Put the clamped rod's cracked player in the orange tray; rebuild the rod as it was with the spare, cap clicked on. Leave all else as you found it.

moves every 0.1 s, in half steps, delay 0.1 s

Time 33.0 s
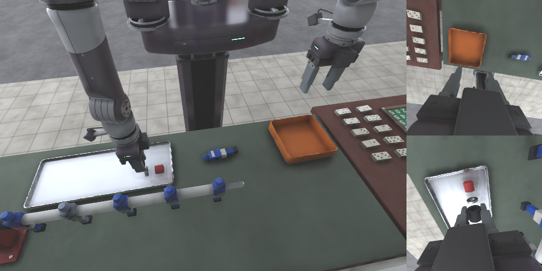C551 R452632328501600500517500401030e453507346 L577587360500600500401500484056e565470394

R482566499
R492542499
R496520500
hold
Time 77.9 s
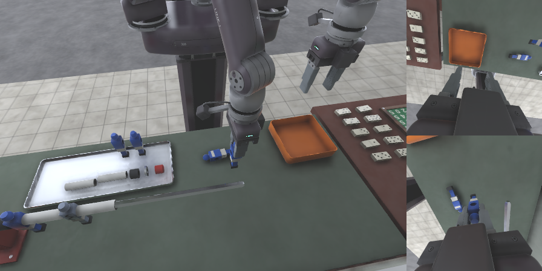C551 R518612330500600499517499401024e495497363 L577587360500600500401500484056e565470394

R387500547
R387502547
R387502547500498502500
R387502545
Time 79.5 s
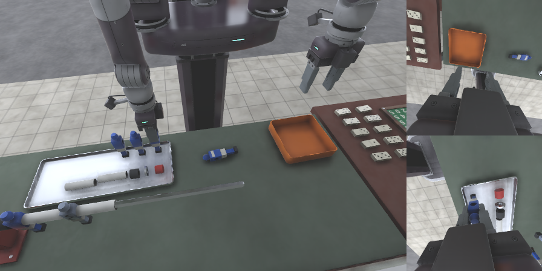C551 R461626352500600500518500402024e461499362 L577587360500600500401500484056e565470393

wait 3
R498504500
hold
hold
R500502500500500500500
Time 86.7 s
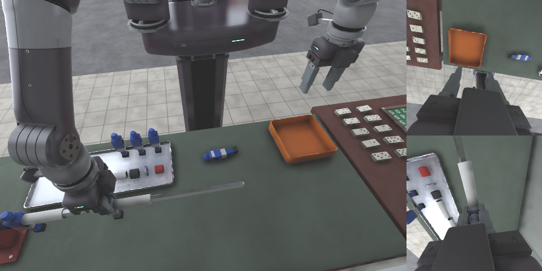C551 R449616293499600500516500401024e454512345 L577587360500600500401500484056e565470394

R603500519
R603500519
R603502521
R601502521500500496500
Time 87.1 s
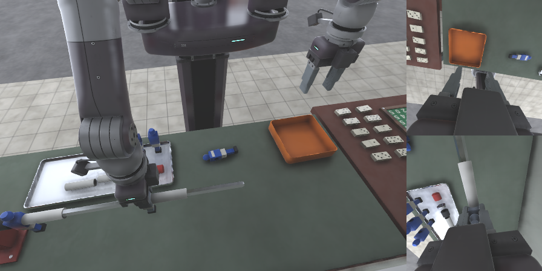C551 R470616297499600500516500401024e466509346 L577587360500600500401500484056e565470394

R603500521
R603500521
R601502521
R597502518
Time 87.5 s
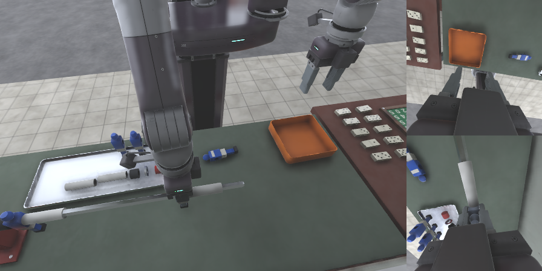C551 R494616301500600500516500401024e481510349 L577587360500600500401500484056e565470394

R575500515
R551500511
R526500508
hold
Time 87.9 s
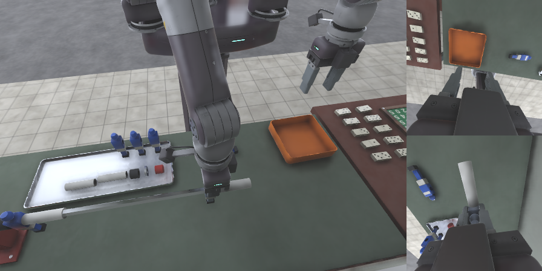C551 R507616303500600500516500401024e487511350 L577587360500600500401500484056e565470394

hold
hold
R498500504500500500515
hold
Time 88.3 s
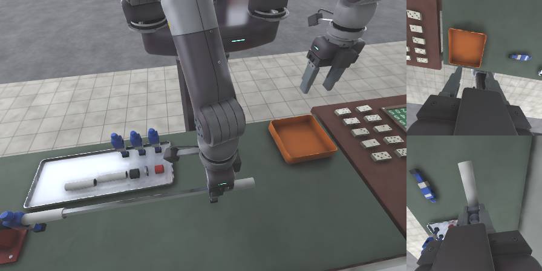C551 R508616303500600500516500401036e488511350 L577587360500600500401500484056e565470394

hold
hold
R506504500
R518506503
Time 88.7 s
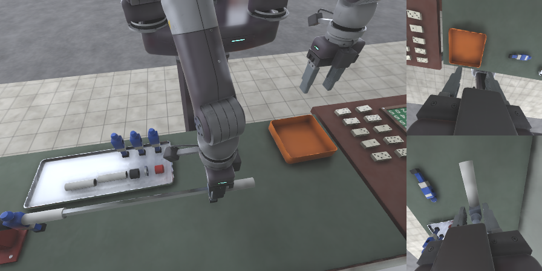C551 R509616304500600500516500401039e488511350 L577587360500600500401500484056e565470394

R536508508
R555512510
R559514510
R546512509
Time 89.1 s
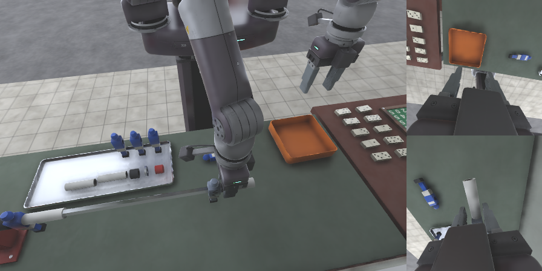C551 R519618305499600500516500401039e494515351 L577587360500600500401500484056e565470394

R526506506
R512502503
hold
hold
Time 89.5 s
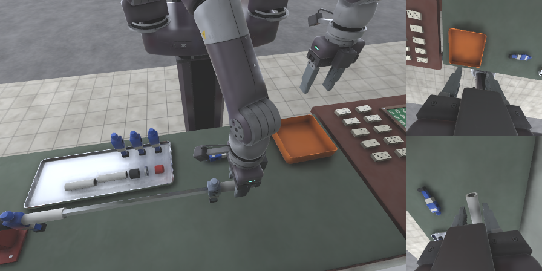C551 R522619306500600500516500401039e496516351 L577587360500600500401500484056e565470394

R498502502500500500479
hold
hold
hold
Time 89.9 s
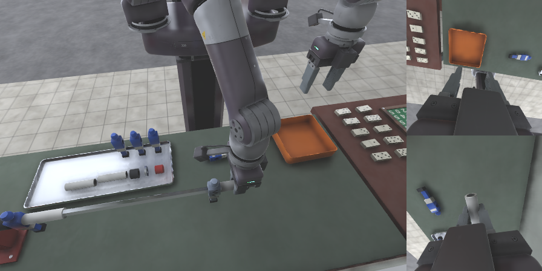C551 R522619306500600500516500401023e496516351 L577587360500600500401500484056e565470394

hold
R498500504500500500493
R498500504500500500504
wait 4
R508500505
R522500507
R543500511
R561500514
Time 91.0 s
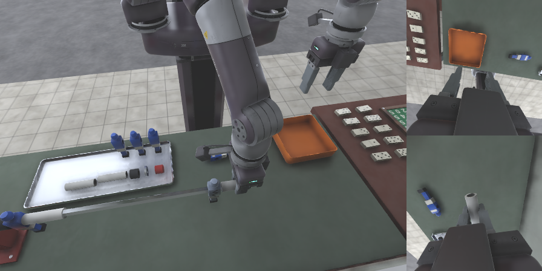C551 R525619306500600500516500401023e498517352 L577587360500600500401500484056e565470394

R573500517
R575500519
R564500532500500498500
R543500547
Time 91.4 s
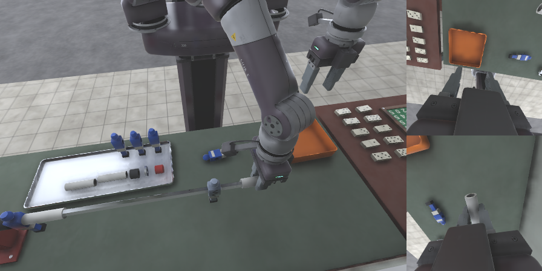C551 R539619309499600500516500401023e506521355 L577587360500600500401500484056e565470394

R502500564
R461500572
R424498553
R400496524
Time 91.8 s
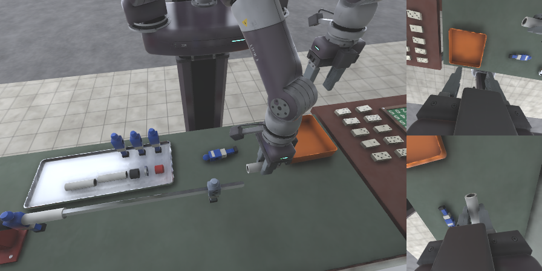C551 R540619320500600499516499401023e506514360 L577587360500600500401500484056e565470393

R388494501
R384494492
R383494488
R385494488 L498502502
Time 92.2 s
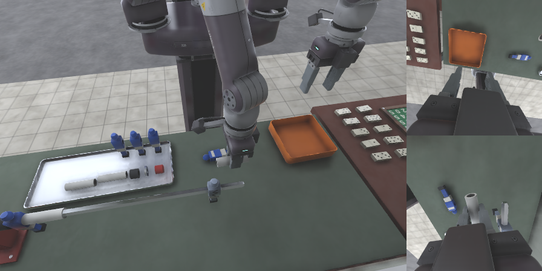C551 R515617322501600500516500401023e491504358 L577587360500600500401500484056e565470394

R383494488 L488506495492504497500
R383496488 L473514486484510495500
R383496488 L450526475470518494500
R383494488 L428536463458526491500
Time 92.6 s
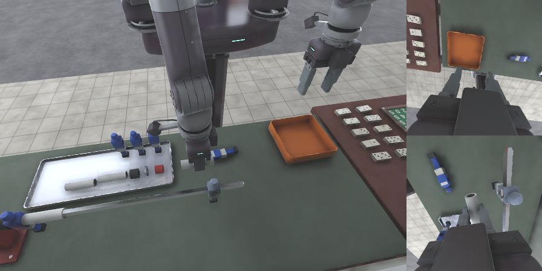C551 R492616319501600500516500401023e477500356 L573589358502600493401501488056e562470393

R382494490 L413542452448528493500
R382494490 L401542447442530496500
R385494488500500504500 L391538443438528498500
R385494488 L396536441438524498500
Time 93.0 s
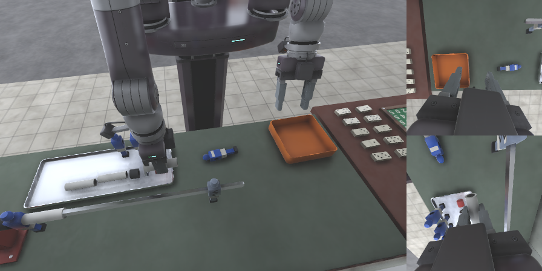C551 R469615317501600500516500401023e463498355 L556597348502590457400506507056e552479385

R385496488 L398534437436518498500
R390496489 L400530435434510498500
R414496492 L402526433434502500500
R442496496 L404522434434494504500
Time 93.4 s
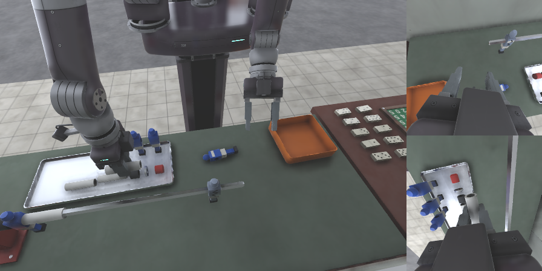C551 R449614315501600500516500401023e453499355 L538603335499567426402513513056e537496377

R472498498 L408520434435488508500
R490500499 L412518436437482510500
L418518441443478514500
L427516449449478519500
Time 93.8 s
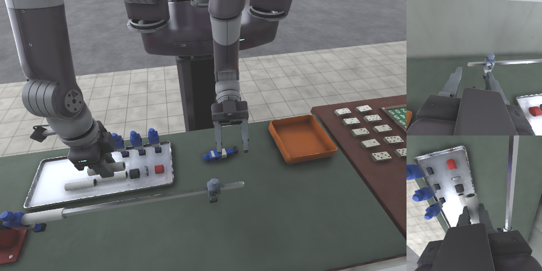C551 R441613314500600500516500401023e449499355 L517607319506523403401512496056e511529377

Re500500498 L448512465463482516500e467592520
L467508480477488511500
L484504493490494507500
hold
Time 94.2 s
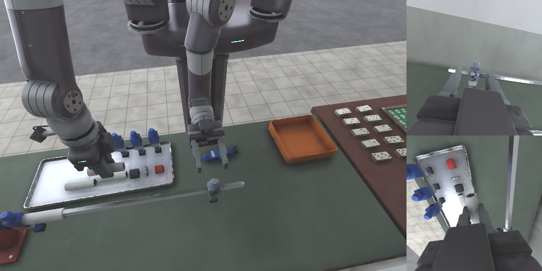C551 R441613314500600500516500401023e449499355 L507609311517501401401501483056e506543380

hold
hold
L502502500
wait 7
L505502490500500500490
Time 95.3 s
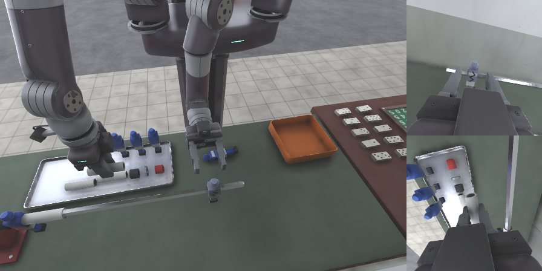C551 R441613314500600500516500401023e449499355 L507609311517500401401500483056e506543380

L507502478
L510502463
L513502455
L511500459
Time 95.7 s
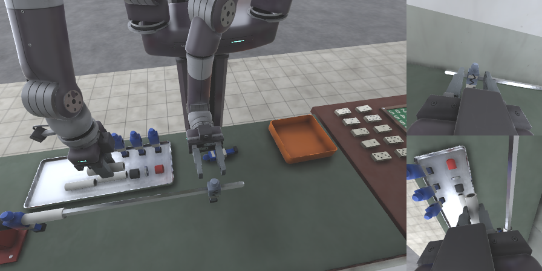C551 R441613314500600500516500401023e449499355 L508610305517500401401500483046e509544376

L506500470
L503500486
hold
hold
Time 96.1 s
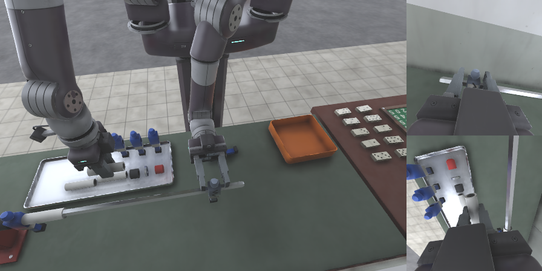C551 R441613314500600500516500401023e449499355 L509610300517500401401500483046e511544374

L502500502498500500478
hold
hold
L500502502
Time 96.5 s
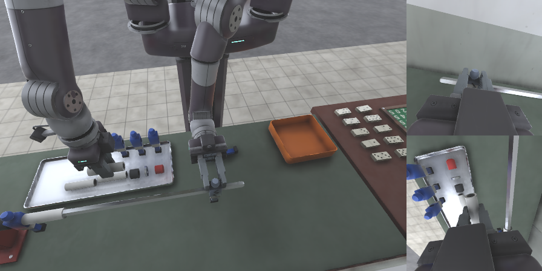C551 R441613314500600500516500401023e449499355 L509610300517500401401500483029e511545374

hold
L500502502500500500493
L502502502502500500504
hold
L502502502500500500500
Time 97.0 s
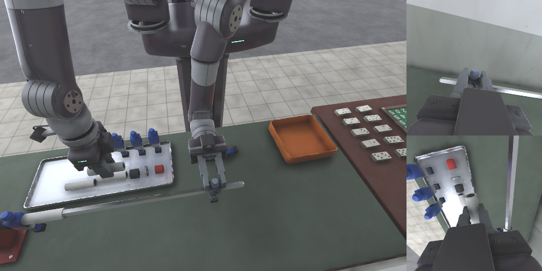C551 R441613314500600500516500401023e449499355 L509610300517500401401500483029e511544374

hold
hold
L516502503
L534500506
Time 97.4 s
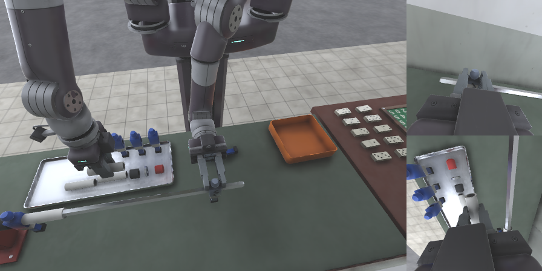C551 R441613314500600500516500401023e449499355 L510610300517500401401500483029e511544373

L557500510
L575498513
L585498516
L585500516
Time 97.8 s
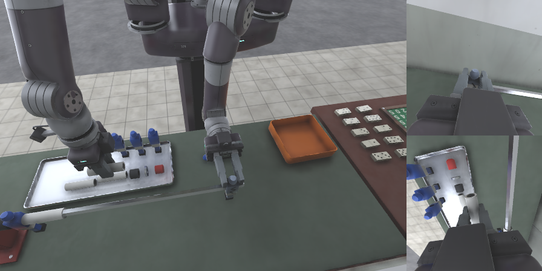C551 R441613314500600500516500401023e449499355 L524609302517501401401500483029e519542370

L579500513
L567500512500500498500
L553498510509500493500
L544496507519502485500
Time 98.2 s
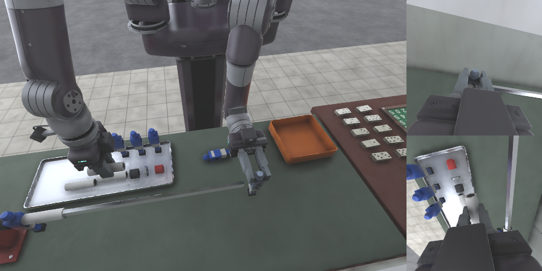C551 R442613314500600500516500401023e449499355 L538609305516502401401502484029e530540367

L547494511534504476500
L555494518544506473500
L560498526548508471500
L560506534550510473500
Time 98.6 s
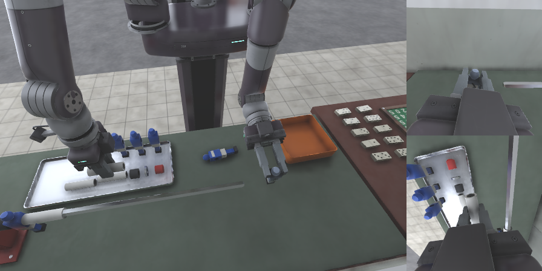C551 R441613314500600500516500401023e449499354 L549608308515528405403523492029e540524366

L555514542552512475500
L553520552554514477500
L550528559553516479500
L550532567553518483500
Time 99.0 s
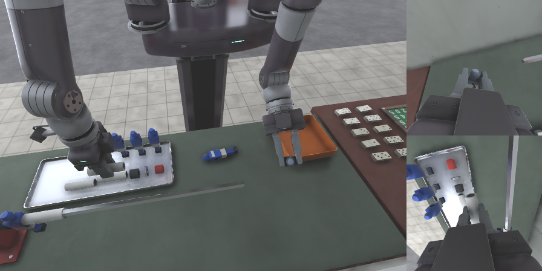C551 R441613314500600500516500401023e449499354 L559612319512558420408538513029e552510368

L547534571555518488500
L549534575557516490500
L551534577557516490500
L551534579559516494500
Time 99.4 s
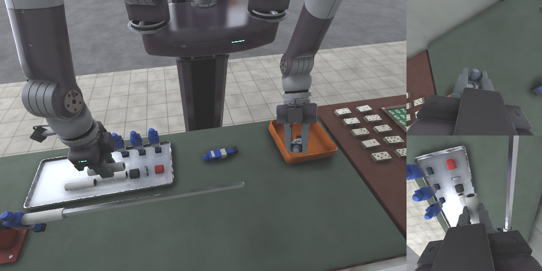C551 R442613314500600500516500401023e449499355 L569619334509584447414534539029e563501370

L549534579558514498500
L547536577556514500500
L538538567552516503500
L529540552548516505500
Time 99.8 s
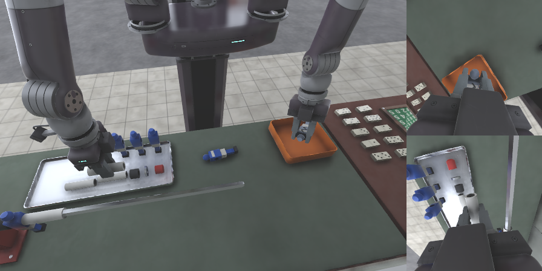C551 R442613314500600500516500401023e449499355 L578626350504598482420514558029e572501370

Re502504504 L518536531536514506500e528528470
L507528516522510505500
L502516506
hold
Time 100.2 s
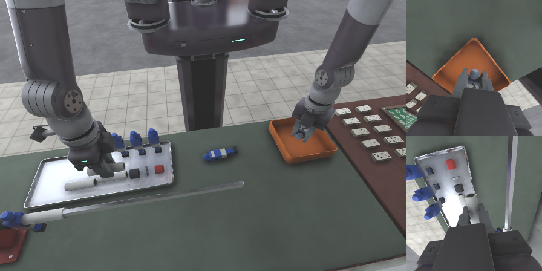C551 R442613314500600500516500401023e449499355 L580631354500600500424500565029e576506365

L500500500500500500500
hold
hold
L500502502
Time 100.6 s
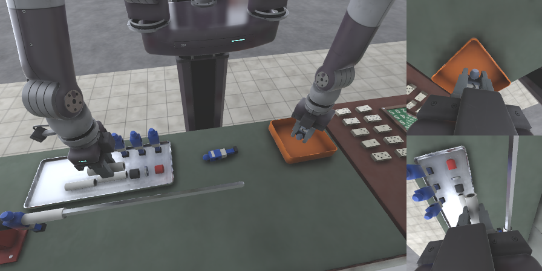C551 R442613314500600500516500401023e449499355 L580631354500600500424500565029e576506365

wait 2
L500512504
L500524504
L502544504
L502556502
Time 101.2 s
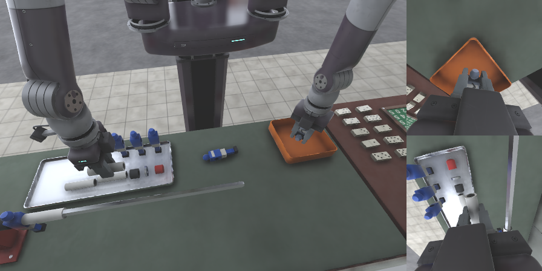C551 R442613314500600500516500401023e449499355 L580635354500600500424500565029e576510364

L500550504
L500534502
L500516502
hold
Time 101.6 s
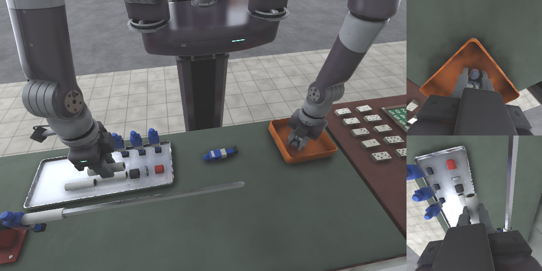C551 R442613314500600500516500401023e449499355 L580643354500600500424500565029e577517362

hold
hold
L500504500
L500508500
L500510500
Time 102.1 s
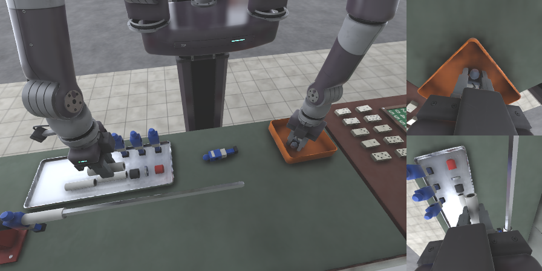C551 R442613314500600500516500401023e449499355 L580644354500600500424500565029e577518362

L500510502
L500512502
L500500502
hold
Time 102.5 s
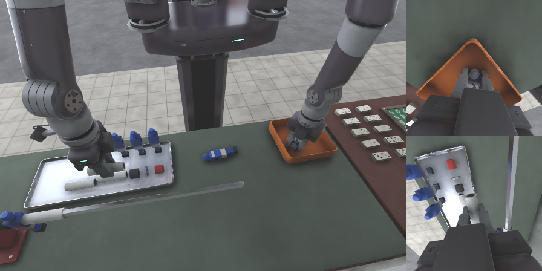C551 R441613314500600500516500401023e449500355 L580645354500600500424500565029e577519361

hold
hold
hold
hold
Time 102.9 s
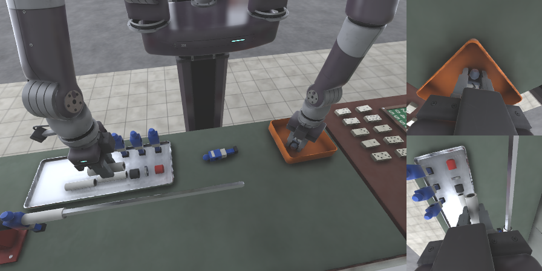C551 R442613314500600500516500401023e449499355 L580645354500600500424500565029e577519362

L500502502500500500515
hold
hold
hold
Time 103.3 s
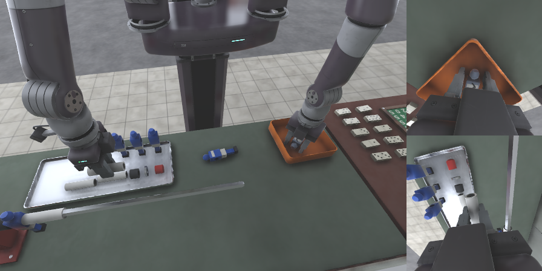C551 R442613314500600500516500401023e449499355 L580645354500600500424500565044e577519362

L500492502
Re500500498 L500476502e495478514
L498452502e490454523
L492424499e482430533
